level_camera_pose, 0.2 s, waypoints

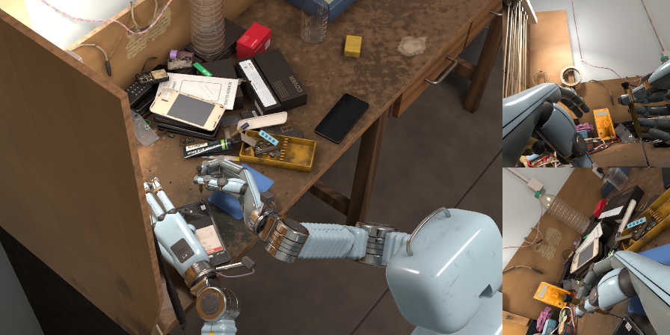R -99 1287 973, -100 -3 7, 6 28 96, 5, tips 18 76 127, 24 94 124, 7 100 128, -11 108 123, -28 111 106. L -161 1323 919, -10 59 80, 60 68 -43, 108, tips 15 -30 126, 25 -155 128, 6 -155 127, -9 -63 72, -21 -61 62. Camera 2145, 0 79 61, 100 0 0
R475822493400497507506528596005t500500500i500500500m500500500r500500500l500500500 L460831480490559580560568457108t500500500i500500500m500500500r500500500l500500500

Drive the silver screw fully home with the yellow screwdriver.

R475821493400497508507528596000t501507498i499492497m501500500l500499500 L460831480489559580560568458108t499502500l501500500
